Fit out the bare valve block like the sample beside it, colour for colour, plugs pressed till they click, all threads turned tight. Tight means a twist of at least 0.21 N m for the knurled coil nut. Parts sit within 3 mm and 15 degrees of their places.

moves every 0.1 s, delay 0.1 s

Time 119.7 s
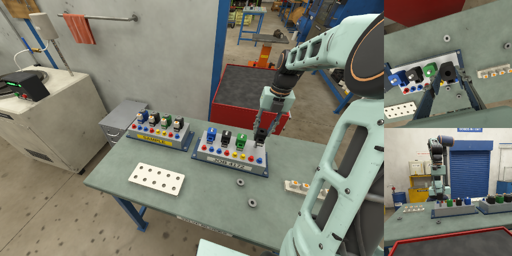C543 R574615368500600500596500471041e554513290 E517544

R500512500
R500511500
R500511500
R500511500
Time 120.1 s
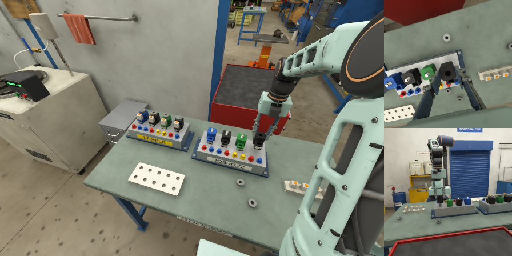C543 R574620368500600500596500471041e555514292 E517544

R500511500e505503503
R500511500
R501511500
R501510500
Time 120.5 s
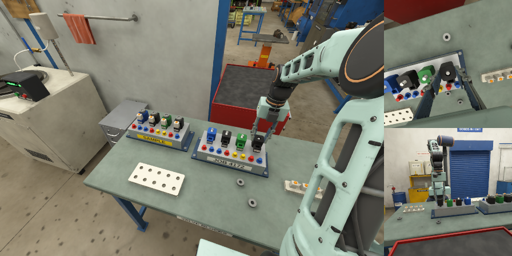C543 R574625368500600500596500471041e556515293 E517544

R501508500
R501504500
hold
hold
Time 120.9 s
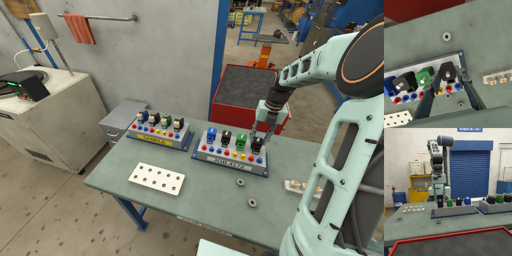C543 R574628369500600500596500471041e557516295 E517544

R500500501
hold
hold
hold
R500500500
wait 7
R500500500500500500510
hold
hold
